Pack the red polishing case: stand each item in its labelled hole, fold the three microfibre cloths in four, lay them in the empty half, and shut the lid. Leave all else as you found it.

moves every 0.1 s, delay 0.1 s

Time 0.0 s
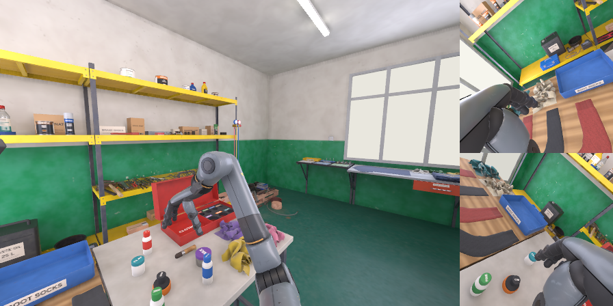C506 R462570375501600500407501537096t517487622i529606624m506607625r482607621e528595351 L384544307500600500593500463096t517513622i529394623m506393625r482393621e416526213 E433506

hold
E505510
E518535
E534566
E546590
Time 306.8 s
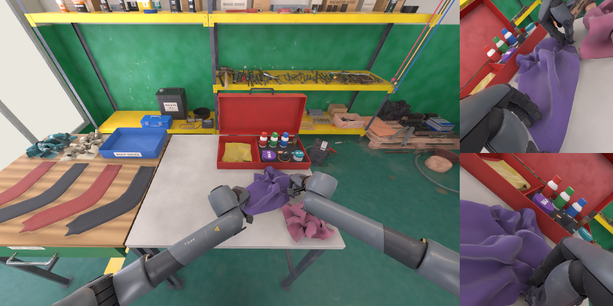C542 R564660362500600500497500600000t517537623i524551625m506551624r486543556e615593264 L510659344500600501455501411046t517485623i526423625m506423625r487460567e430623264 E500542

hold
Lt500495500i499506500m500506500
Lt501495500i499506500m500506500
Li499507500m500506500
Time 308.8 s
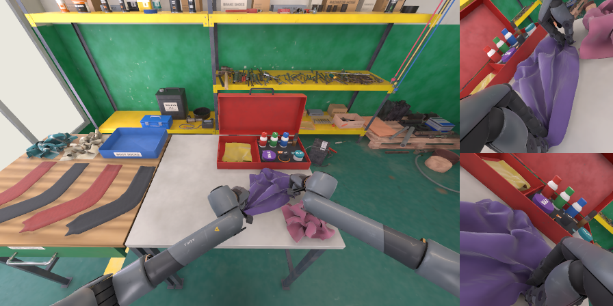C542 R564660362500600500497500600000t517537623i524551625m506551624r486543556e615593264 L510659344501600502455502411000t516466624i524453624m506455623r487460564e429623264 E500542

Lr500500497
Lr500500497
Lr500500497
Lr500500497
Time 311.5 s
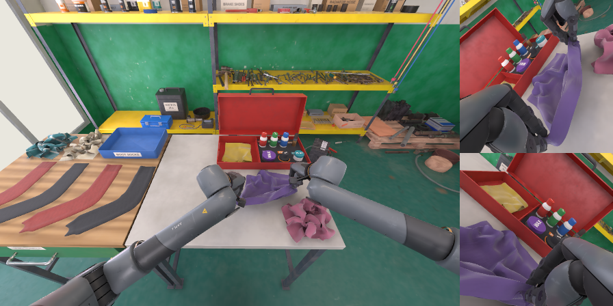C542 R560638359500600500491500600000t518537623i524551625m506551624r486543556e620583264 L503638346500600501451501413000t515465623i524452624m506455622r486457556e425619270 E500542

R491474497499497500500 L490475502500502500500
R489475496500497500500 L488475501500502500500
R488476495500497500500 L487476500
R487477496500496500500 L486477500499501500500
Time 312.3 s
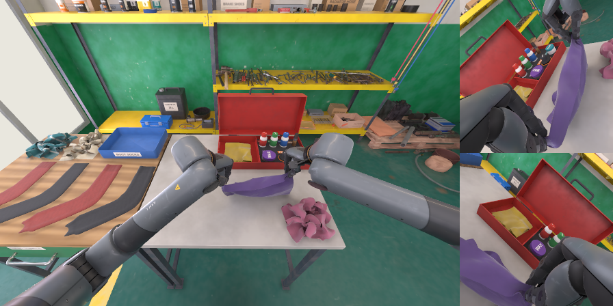C542 R548616355500600500479500598000t518537623i524551625m506551624r486543556e621575269 L490616346500600500447500415000t515465623i524451624m506455622r486457556e419614274 E500542

R484478495500495500500 L484479499
R484479495500496500500 L484479499500501500500
R484479495500496500500 L483479499500501500500
R483480495499495500500 L482480499500502500500
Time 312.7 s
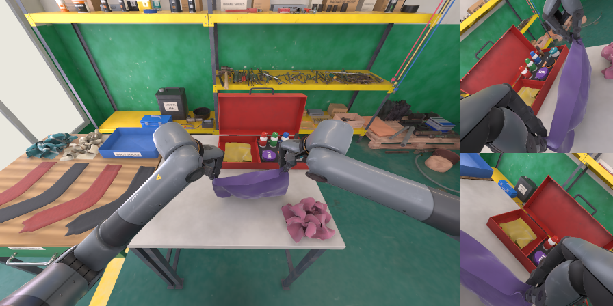C542 R542607353500600500473500596000t518537623i524551625m506551624r486543556e619573272 L484608345500600500446500416000t515465623i524451624m506455622r486457556e416611275 E500542

R481480495499495500500 L481480499
R480482496500496501500 L479483499
R478485496500496501500 L478485499499501501500
R476488495500496500500 L477488499499502501500
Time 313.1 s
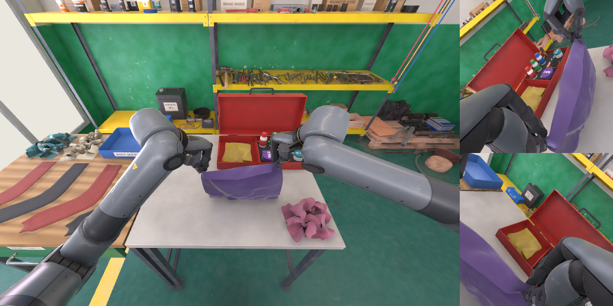C542 R532599350500600500466500594000t518537623i524551625m506551624r486543556e616572278 L474599345500600500444500417000t515465623i524451624m506455622r486457556e412609276 E500542

R475490496500496500500 L475490499500502500500
R475493496500496500500 L474493499500502500500
R474495496500496500500 L474495499
R473496496500496500500 L473496499500501500500
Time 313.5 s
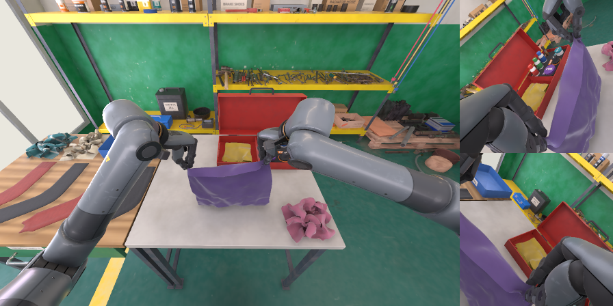C542 R522596348500600500461500592000t518537623i524551625m506551624r486543556e610574286 L464597344500600500442500419000t515465623i524452624m506455622r486457556e408608272 E500542

R474495497500496500500 L473496499500502500500
R473496497500496500500 L473496499
R474497497500497500500 L474497499
R475497497500497501500 L475497499500501501500e486494491
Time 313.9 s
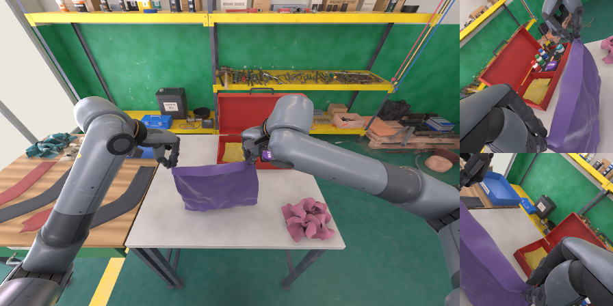C542 R510595347500600500456500590000t518537623i524551625m506551624r486543556e603575294 L452595343500600500440501420000t515465623i524452624m506455622r486457556e404608268 E500542

R477497496500497501500 L477497499499502501500e481489491
R480496497500497500500 L480497499e485492492
R483497498500498500500 L483497499500501500500
R486498498500498500500 L486498499
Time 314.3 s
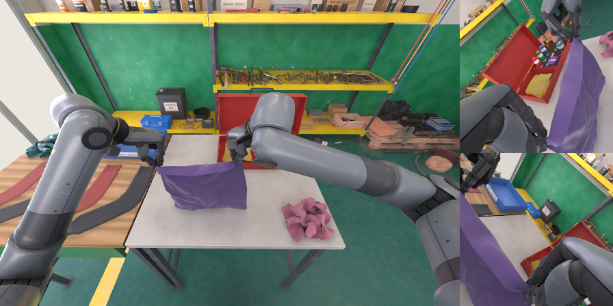C542 R501593345500600499452500588000t518537623i524552625m506551624r486543556e596575299 L442594343500600500438500421000t515465623i524452624m506455622r486457556e398605265 E500542

R490499498 L490498499
R493499499500499500500 L493498500
R496499500 L496499500
hold
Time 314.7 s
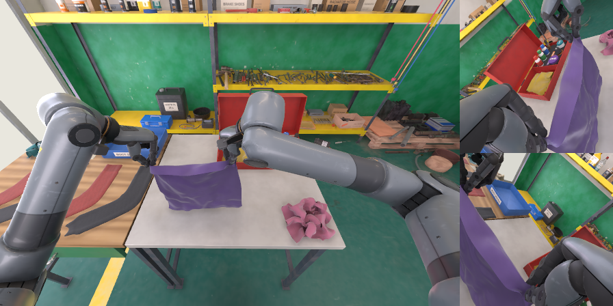C542 R498593345500600499451501587000t518537623i524552625m506551624r486543556e593575301 L439593342500600500438500421000t515465623i524452624m506455622r486457556e397604264 E500542

hold
R500500499
hold
hold
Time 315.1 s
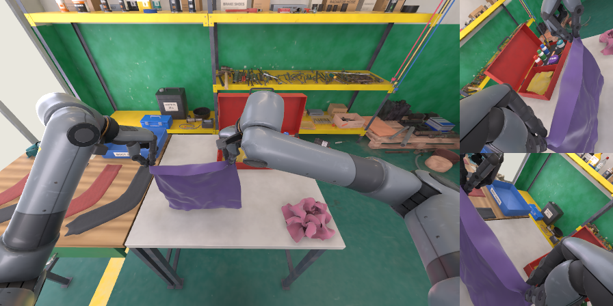C542 R498593345500600499451501587000t518537623i524552625m506551624r486543556e593575301 L439593342500600500438500421000t515465623i524451624m506455622r486457556e397604264 E500542

hold
hold
R500500499 L500500499500501500500
R500501498 L500499498
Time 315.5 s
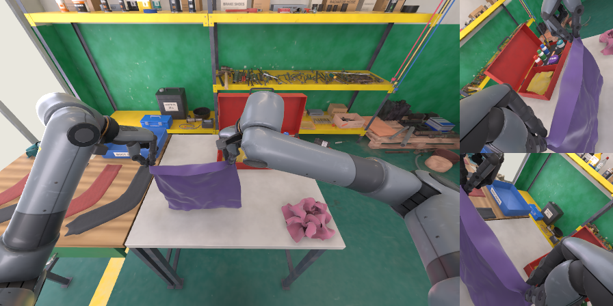C542 R498593344500600499451501587000t518537623i524552625m506551624r486543556e593575301 L439593342500600500438500422000t515465623i524451624m506455622r486457556e397604263 E500542

R500502496 L500498496500501500500e496498497
R500503495 L500498495500502500500e493495495
R500504493 L499498493500502500500e491494494
R500504492501499500500 L499497493500502500500e492495494
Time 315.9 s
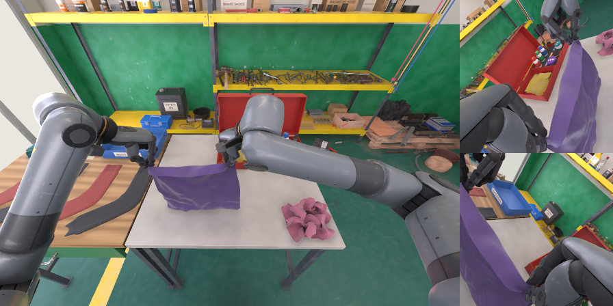C542 R498594342500600500451500587000t518537623i524552625m506551624r486543556e594576300 L438592340500600500436500423000t515465623i524452624m506455622r486457556e394602262 E500542

R500504492 L500497493500503499500e495497496
R500504493 L500497493500503499500
R499504493e502499499 L500497493500502500500
R499504494 L500497494500502500500
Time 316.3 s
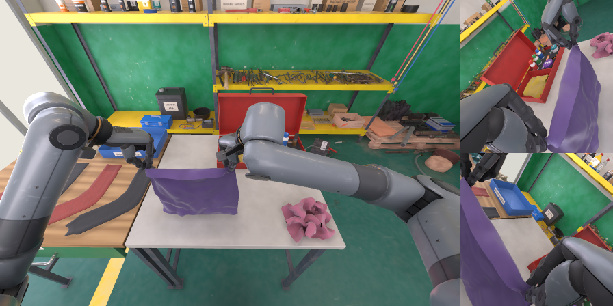C542 R498596339500600500451500587000t518537623i524552625m506551624r486543556e595576299 L438591337500600500434501425000t515465623i524452624m506455622r486457556e393602260 E500542

R500502496 L500498496
R500501497 L500499498499501500500
hold
L500500500
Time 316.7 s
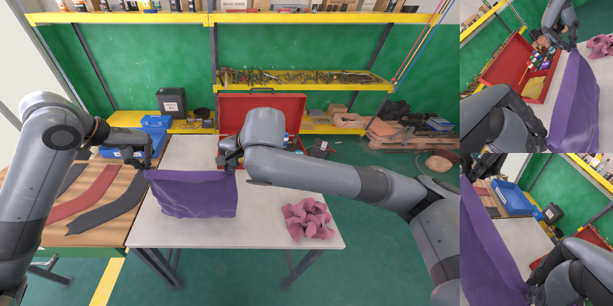C542 R498597338500600500451500587000t518537623i524552625m506551624r486543556e596576299 L438590336500600500432500426000t515465623i524452624m506455622r486457556e393602260 E500542

hold
hold
hold
hold
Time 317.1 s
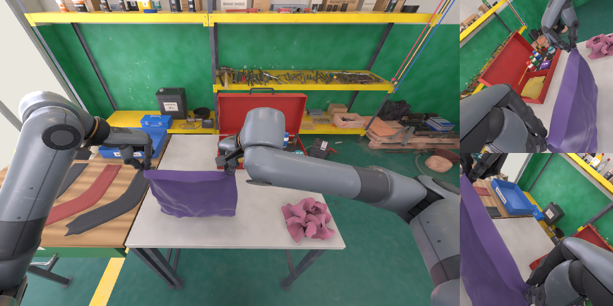C542 R498597338500600500450500587000t518537623i524552625m506551624r486543556e596576299 L438591336500600500432500426000t515465623i524452624m506455622r486457556e393602260 E500542

hold
hold
R500502501 L500501501
R500504502 L500503502
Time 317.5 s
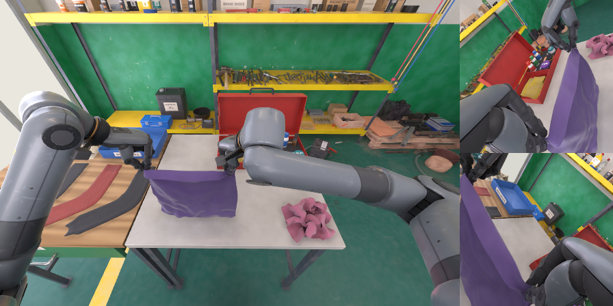C542 R497597338500600500451500587000t518537623i524552625m506551624r486543556e595577299 L438591336500600500432500426000t515465623i524452624m506455622r486457556e393602260 E500542

R500507504 L500507504
R500509506500501500500 L500510507
R500510509 L500511510501499501500
R500510511500501500500 L500511513
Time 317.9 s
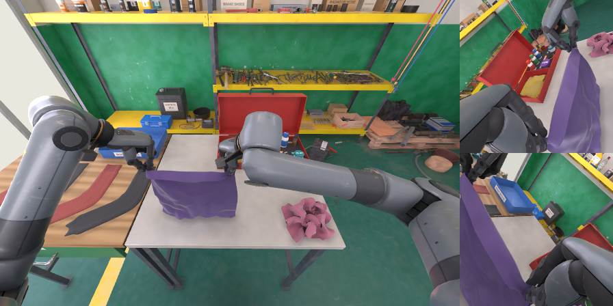C542 R497601341500600500451500587000t518537623i524552625m506551624r486543556e595578298 L438595340500600500433500426000t515465623i524452624m506455622r486457556e393602259 E500542

R501510512500502500500 L500510515501499500500
R501509514500502500500 L500508516500498500500
R500506515500502501500 L500506516500498500500
R500505515500503501500 L500505517
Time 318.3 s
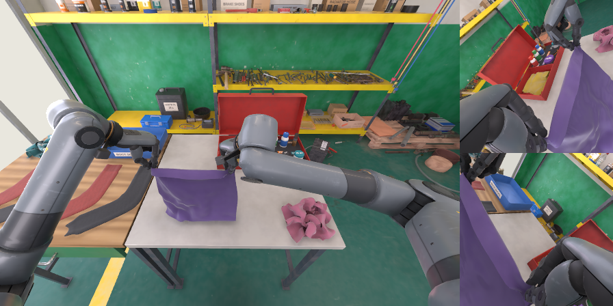C542 R497605348500600500455500589000t518537623i524552625m506551624r486543556e594579299 L438599347500600500435500424000t515465623i524452624m506455622r486457556e394602262 E500542

R500504515501503500500 L500505517501498500500
R500504516501503500500 L500504517
R500504516500503500500 L500504517500498500500
R500505515500503500500 L500505517
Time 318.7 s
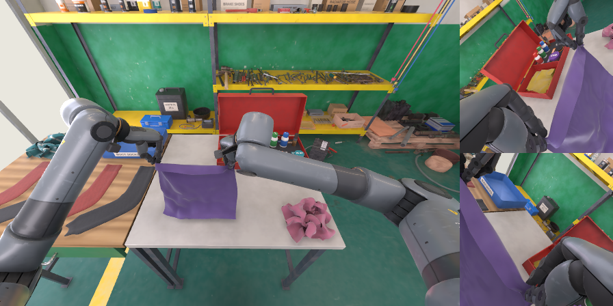C542 R497607355500600500459500591000t518537623i524551625m506551624r486543556e591580300 L438601355500600500437500423000t515465623i524452624m506455622r486457556e396601267 E500542

R501506515500503500500 L500506516500498500500
R501507515500503500500 L500507516501498500500
R500507514500503500500 L500508516501498500500
R500507514501503500500 L500508515
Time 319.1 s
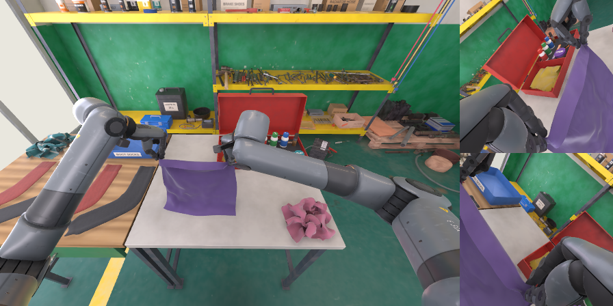C542 R497610361500600499463500593000t518537623i524551625m506551624r486543556e588580302 L438604362500600500439500421000t515465623i524452624m506455622r486457556e397600270 E500542

R500508514501503500500 L500509515500498500500
R500509513500503500500 L500510514
R500509513500503500500 L500510514501498500500
R500509513501503500500 L499510514
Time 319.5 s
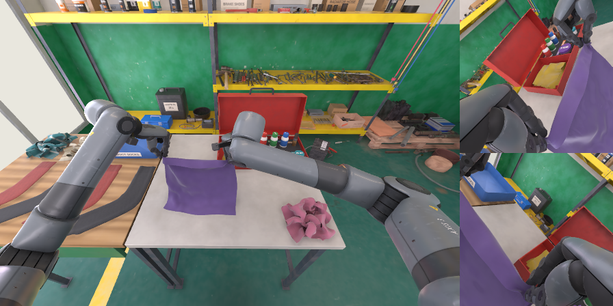C542 R497614366500600500467500594000t518537623i524551625m506551624r486543556e585581303 L438608368500600500441500419000t515465623i524452624m506455622r486457556e399600273 E500542

R500510512501503500500 L500511514500498500500
R501510512500502500500 L500511514
R501510513500502501500e495499503 L500511514501499500500
R500510512500503501500 L500511514501498500500
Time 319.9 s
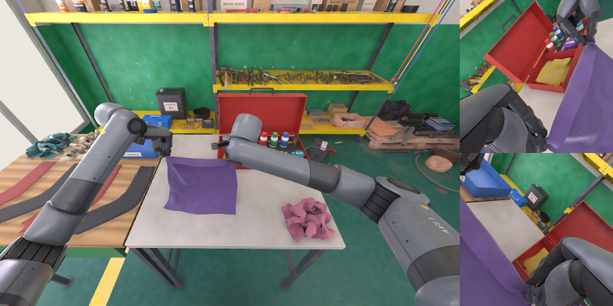C542 R497618372500600500471500596000t518537623i524551625m506551624r486543556e583582304 L437614374500600500442500418000t515465623i524452624m506455622r486457556e402600276 E500542

R500510511500503500500 L500510513
R500511512 L500511513500499500500
R500511512501502500500 L500512513500498500500
R500511512501503500500 L500512513
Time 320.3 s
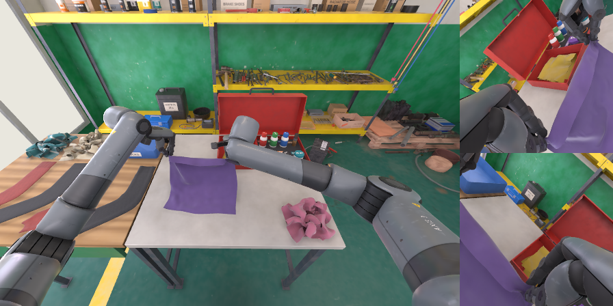C542 R496623378500600500474500597000t518537623i524551625m506551624r486543556e580583304 L437619380500600500445500417000t515465623i524452624m506455622r486457556e404600279 E500542

R501511511500503500500 L500512512501499500500
R500511511500502500500 L499512512501499500500
R500511511500502500500 L499512512500498500500
R500511511500502500500 L500513513
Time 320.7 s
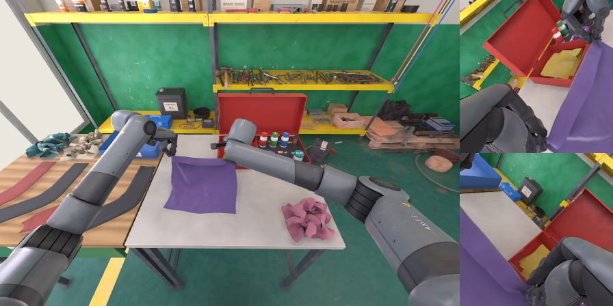C542 R496628383500600499478501597000t517537623i524551625m506551624r486543556e576584305 L437624386500600500446500416000t515465623i524452624m506455622r486457556e407599282 E500542

R500512512501502500500 L500513513500499500500
R501512512501502500500 L500512512501499500500
R500511511500502500500 L500512512501498500500
R500511510500502500500 L500512512
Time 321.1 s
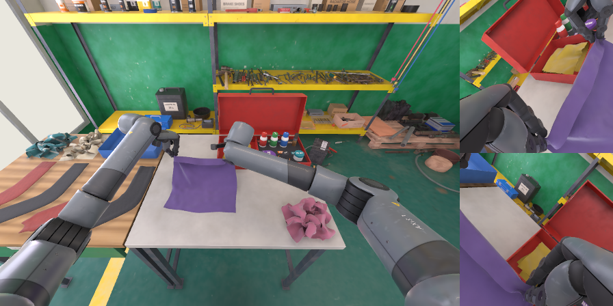C542 R496633388500600500481500598000t517537623i524551625m506551624r486543556e572585306 L437630391500600500448500415000t515465623i524452624m506455622r486457556e410599285 E500542

R500510509501502500500 L500511511
R501509508501502500500 L500510509500499500500
R500506506 L500506507
R500503504 L500503504
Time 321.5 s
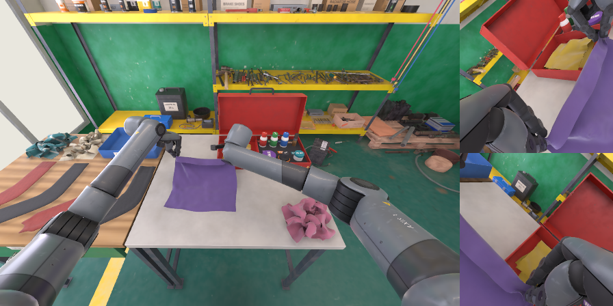C542 R496637392500600500483500599000t517537623i524551625m506551624r486543556e568586306 L437634396500600500449500414000t515465623i524452624m506455622r486457556e413598288 E500542

R500501501 L500501501
hold
hold
hold
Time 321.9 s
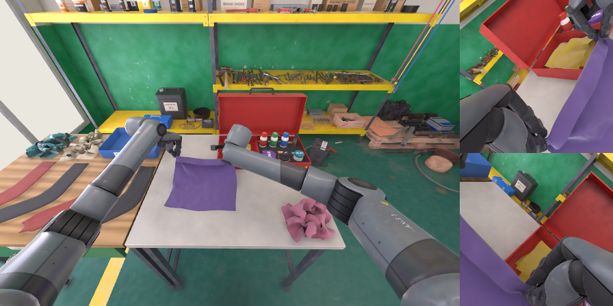C542 R496638392500600500483500599000t517537623i524551625m506551624r486543556e568586306 L437635396500600500449500414000t515465623i524452624m506455622r486457556e413598288 E500542

hold
R500501499 L500500498
R500501497 L500501495
R500502493 L500501491
R500504491 L500501487
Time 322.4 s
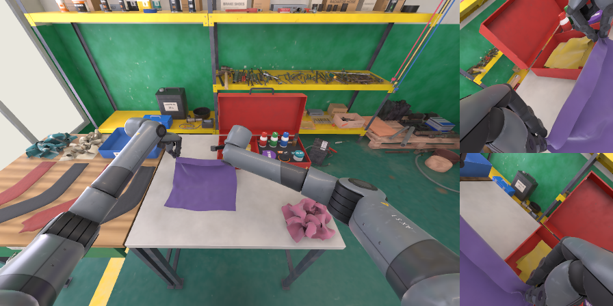C542 R496639390500600500483500599000t517537623i524551625m506551624r486543556e569587306 L437635393500600500449500414000t515465623i524452624m506455622r486457556e412599286 E500542

R500505489 L500502484
R500505487499501500500 L500504483m500514491
R500506486e508502496 L501504482
R500505487 L501503482
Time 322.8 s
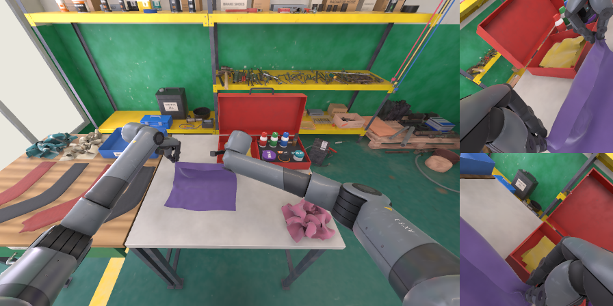C542 R496641385500600500484500599000t517537623i524551625m506551624r486543556e572589304 L437637387500600500449500414000t515465623i524452624m506455623r486457556e409603280 E500542

R500504487 L500503482
R500504486 L500504482
R500504486 L501504482
R500503486 L501504483
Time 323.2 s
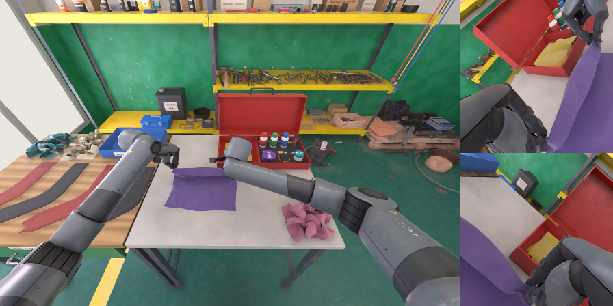C542 R496643378500600500484500599000t517537623i524551625m506551624r486543556e575591302 L438638378500600501449500414000t515465623i524452624m506455623r486457556e406607273 E500542

R500503486 L500504483
R500503486 L500505482
R500503486 L500506482
R500503486 L500506483
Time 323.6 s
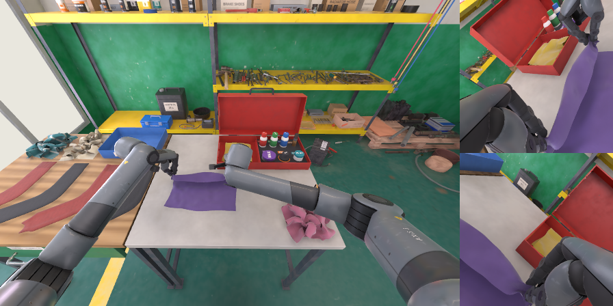C542 R496644372500600500484500599000t517537623i524551625m506551624r486543556e578593300 L438641370500600501449500414000t515465623i524452624m506455623r486457556e404609266 E500542

R500505486 L500507484
R500506487 L501508484
R500506487 L501509484
R500507487 L500510485
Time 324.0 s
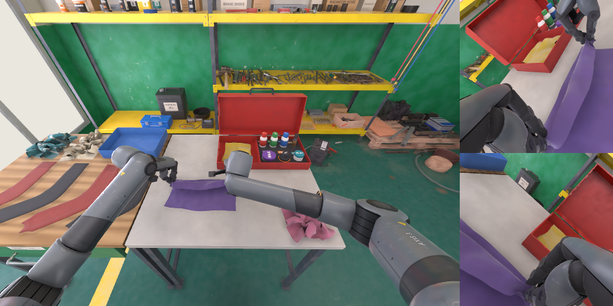C542 R497646367500600500484500599000t517537623i524551625m506551624r486543556e580596297 L438644364500600500449500414000t515465623i524452624m506455623r486457556e403612259 E500542

R500507488e506502496 L500511486
R500507488 L500511486
R500507490 L500510487
R500507491 L500508489
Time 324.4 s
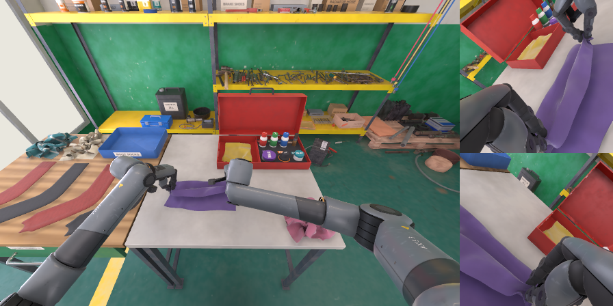C542 R497649362500600500484500599000t517537623i524551625m506551624r486543556e582597295 L438648358500600500449500414000t515465623i524452624m506455623r486457556e402613252 E500542

R500504493 L500506493
R500502496 L500504496
hold
hold
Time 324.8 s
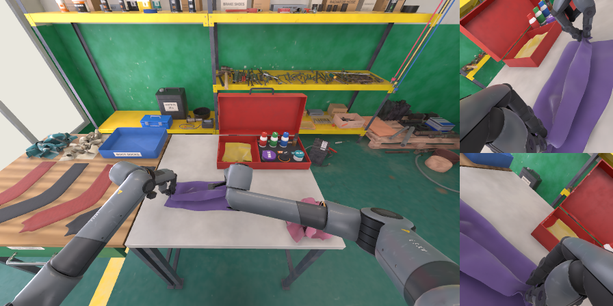C542 R497651360500600499484501599000t517537623i524551625m506551624r486543556e583598294 L438650356500600500449500414000t515465623i524452624m506455623r486457556e402614250 E500542

hold
hold
R500499501 L500498501
R500498502 L501496503
R500497504 L500493506
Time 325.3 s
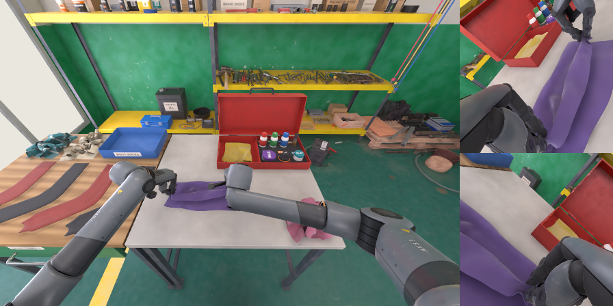C542 R497650360500600499484501599000t517537623i524551625m506551624r486543556e582598294 L438649357500600500449500414000t515465623i524452624m506455623r486457556e402614251 E500542

R500495506 L500490508
R500493508501499500500 L500486511
R500493509 L501485513
R500493509 L501485513e504497515
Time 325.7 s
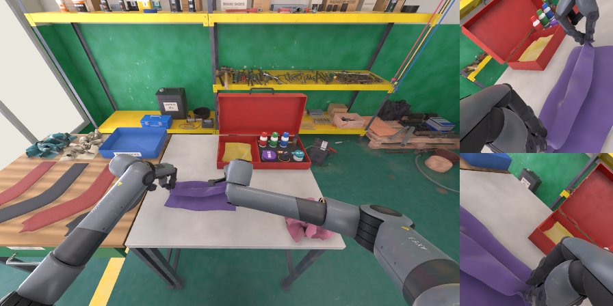C542 R497648364500600500483500599000t517537623i524551625m506551624r486543556e582596296 L438644361500600500449500414000t515465623i524452624m506455623r486457556e402612256 E500542

R500493509 L501485513
R501493509 L500485513
R500494509 L500485513
R500494510 L501486514
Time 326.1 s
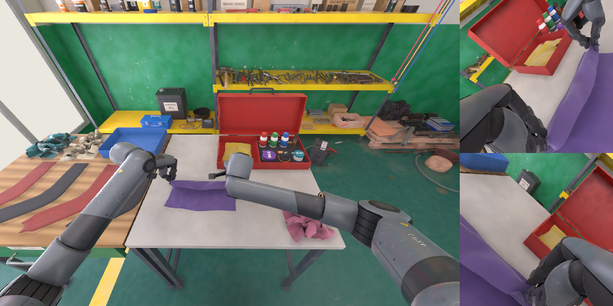C542 R496645368500600500483500599000t517537623i524551625m506551624r486543556e580595298 L438637368500600500449500414000t515465623i524452624m506455623r486457556e403610263 E500542

R500494510 L501488516
R500495510 L501490518
R500496510 L501493519
R500497511 L501497519
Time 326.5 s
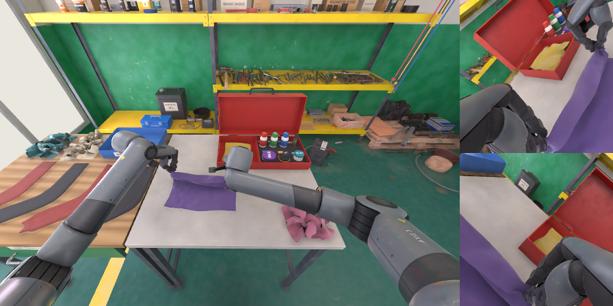C542 R496643372500600500483500599000t517537623i524551625m506551624r486543556e578593299 L438633375500600500449500414000t515465623i524452624m506455623r486457556e405607271 E500542

R500497511 L500501519
R500498511 L500506518
R500498511 L500509517
R500500510e496495505 L500510513
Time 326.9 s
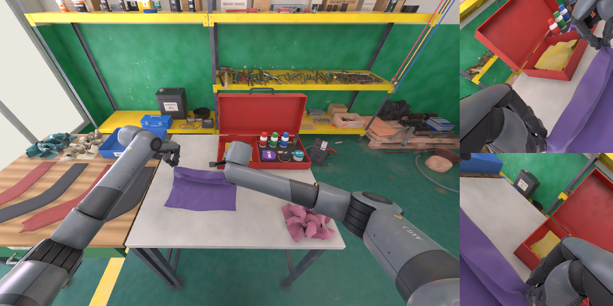C542 R496642377500600500483500599000t517537623i524551625m506551624r486543556e576592301 L438636383500600500449500414000t515465623i524452624m506455623r486457556e408605277 E500542

R500501509 L500510510
R500500506 L500508507
R501500503 L500505504
hold
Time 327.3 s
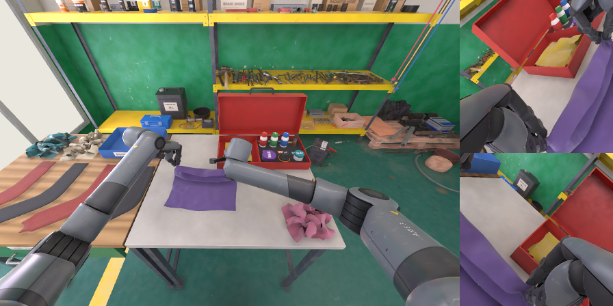C542 R496642380500600500483500599000t517537623i524551625m506551624r486543556e575590302 L438639386500600500449500414000t515465623i524452624m506455623r486457556e410604279 E500542

R500499500
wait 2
L500500500
hold
R500500499 L500500499
R500501497 L500500498
R501502495 L500502495
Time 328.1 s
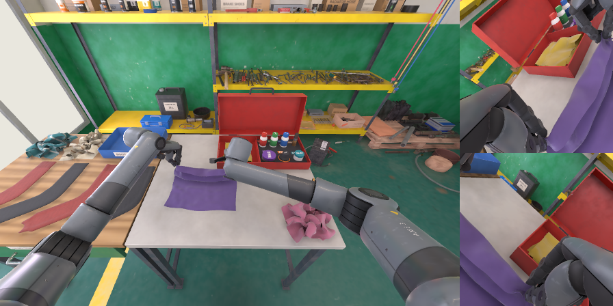C542 R496642380500600500483500599000t517537623i524551625m506551624r486543556e575591302 L438639386500600500449500414000t515465623i524452624m506455623r486457556e410604279 E500542

R501502492 L500503491
R500503488 L499505488
R499504485 L499505486
R500505484 L499507485
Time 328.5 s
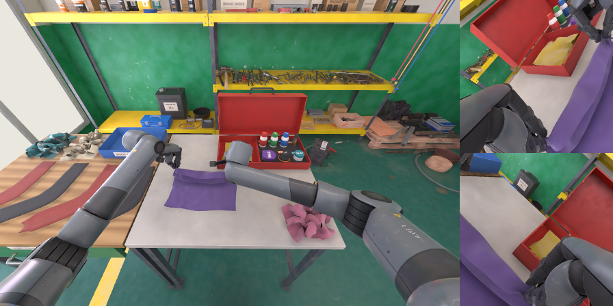C542 R496643376500600500483500599000t517537623i524551625m506551624r486543556e577592300 L438641382500600500449500414000t515465623i524452624m506455623r486457556e408607274 E500542

R500505484 L499507485
R501506485 L499508486499500500500
R501507485 L500509486
R500508485 L500509486
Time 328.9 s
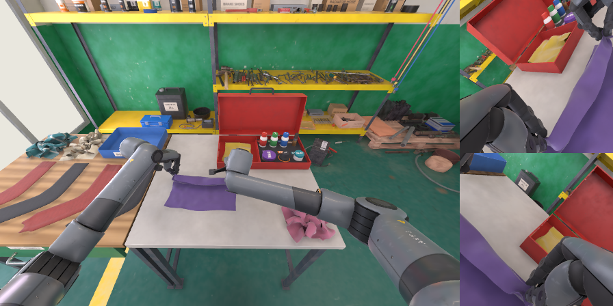C542 R497646368500600500483500599000t517537623i524551625m506551624r486543556e580595297 L438645375500600500449500414000t515465623i524452624m506455623r486457556e406609269 E500542

R499509485 L499510487
R500508487e504502496 L499510488
R500508488 L500509489
R500507490 L500507491
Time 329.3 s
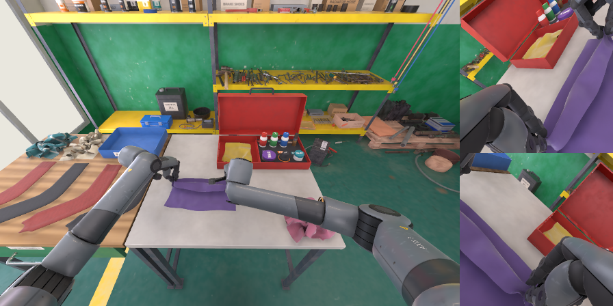C542 R497649363500600500483499599000t517537623i524551625m506551624r486543556e582597295 L438649370500600500449500414000t515465623i524452624m506455623r486457556e405612263 E500542

R500504494 L500506494
R501502497 L500503497
hold
L500500500
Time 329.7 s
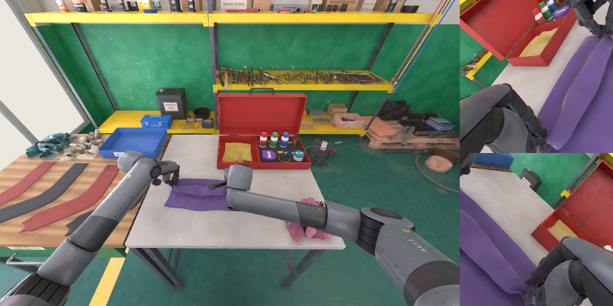C542 R497651360500600500483500599000t517537623i524551625m506551624r486543556e583598294 L438651367500600500449500414000t515465623i524452624m506455623r486457556e405612261 E500542

hold
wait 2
R499501499 L500501499500499500500
R499502498 L500502498
R500503496500501500500 L499503496500498500500
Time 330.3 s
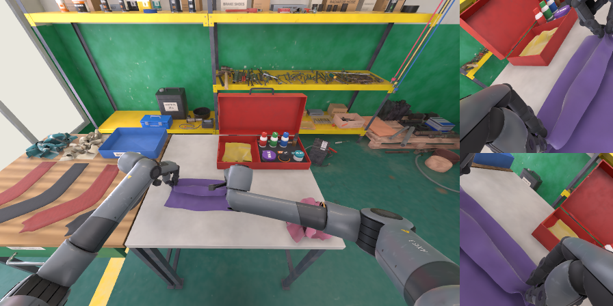C542 R497652360500600500483500599000t517537623i524551625m506551624r486543556e583598294 L438651367500600499450500413000t515465623i524452624m506455623r486457556e405613261 E500542

R500504495500502500500 L499504494501497500500
R500504495500502500500 L499505494501497500500
R500504495500502500500 L499505494500497500500
R500504496 L499504496500497500500
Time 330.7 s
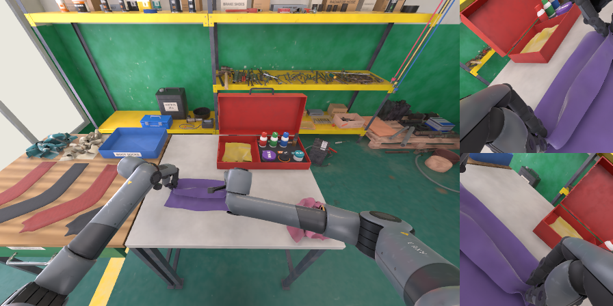C542 R497654358500600500486500599000t517537623i524551625m506551624r486543556e582600293 L437653365500600500454500411000t515465623i524452624m506455623r486457556e405614257 E500542

L499503497
R500501499
hold
hold
hold
